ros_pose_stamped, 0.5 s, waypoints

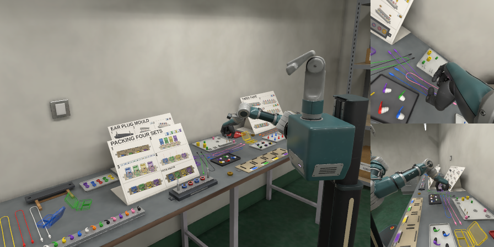R 272 -594 107, 7 2 -100, 58 -81 2, 6, tips 18 32 107, 18 63 108, 6 43 74, -10 40 66, -21 40 59. Base. Camera 542 991 668, -1 -96 -27, -100 2 -5
pose: {position: {x: 0.2721, y: -0.5939, z: 0.1073}, orientation: {x: 0.951, y: 0.307, z: 0.034, w: 0.002}}
gripper: {position: 0.0063}
thumb: {thumb_x: 0.0175, thumb_y: 0.0316, thumb_z: 0.1066}
index: {index_x: 0.0181, index_y: 0.0626, index_z: 0.1082}
middle: {middle_x: 0.0064, middle_y: 0.0433, middle_z: 0.0742}
ring: {ring_x: -0.0098, ring_y: 0.0399, ring_z: 0.0660}
little: {little_x: -0.0213, little_y: 0.0396, little_z: 0.0591}
base: {forward: 0.0000, left: 0.0000, turn_left: 0.000}

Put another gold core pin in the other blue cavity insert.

pose: {position: {x: 0.2270, y: -0.7189, z: 0.1057}, orientation: {x: 0.951, y: 0.307, z: 0.027, w: 0.002}}
gripper: {position: 0.0064}
thumb: {thumb_x: 0.0175, thumb_y: 0.0317, thumb_z: 0.1066}
index: {index_x: 0.0181, index_y: 0.0626, index_z: 0.1081}
middle: {middle_x: 0.0064, middle_y: 0.0433, middle_z: 0.0738}
ring: {ring_x: -0.0098, ring_y: 0.0398, ring_z: 0.0659}
little: {little_x: -0.0218, little_y: 0.0397, little_z: 0.0591}
base: {forward: 0.0001, left: 0.0001, turn_left: 0.000}
